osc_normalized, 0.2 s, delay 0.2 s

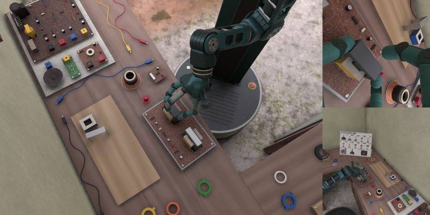R 387 -177 103, 62 -46 -63, -27 -89 38, 50, tips 0 -42 152, 15 9 146, -36 21 152. Base. Camera 652 -122 933, -30 -10 -95, -31 95 0

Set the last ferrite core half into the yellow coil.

[0.001, 0.000, -0.026, 0.000, 0.000, 0.000, 0.52, 0.000, 0.000, 0.000, 0.007, 0.002, 0.003, -0.006, 0.000, 0.000, 0.000, 0.000, 0.000]
